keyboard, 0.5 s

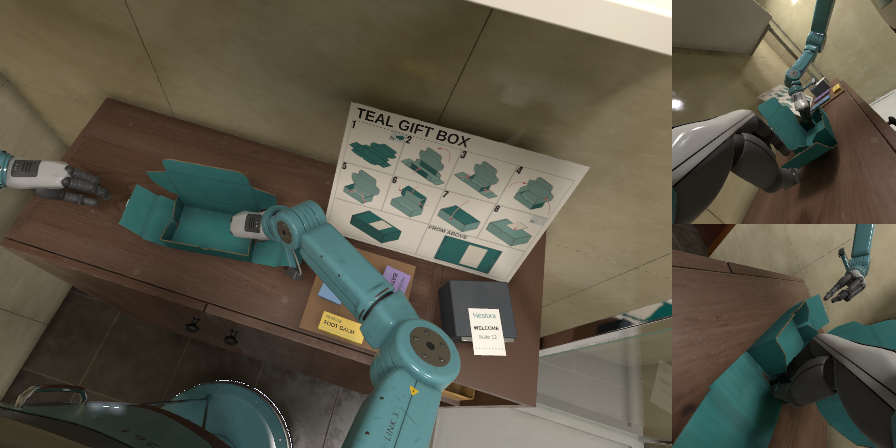R -104 779 347, 5 94 35, -99 0 15, 0, tips 16 40 124, 17 51 126, 6 45 64. L -403 699 369, 51 86 5, -85 52 -8, 12, tips 15 -27 124, 15 -66 125, 7 -43 74. Base. Camera 797, 8 90 43, 100 -8 0

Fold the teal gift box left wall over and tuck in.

L> d25 f38 s3 e5 l2 x1
